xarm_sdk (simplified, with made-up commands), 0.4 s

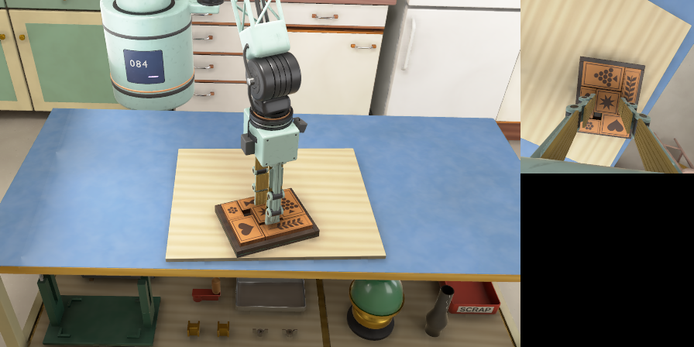R 795 388 71, 0 0 -100, 94 35 0, 57. Camera 1757 338 924, -79 3 -62, 1 100 3
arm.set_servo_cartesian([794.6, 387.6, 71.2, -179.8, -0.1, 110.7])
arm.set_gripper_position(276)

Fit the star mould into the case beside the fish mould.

arm.set_servo_cartesian([794.5, 387.6, 69.3, -180.0, -0.1, 110.7])
arm.set_gripper_position(349)
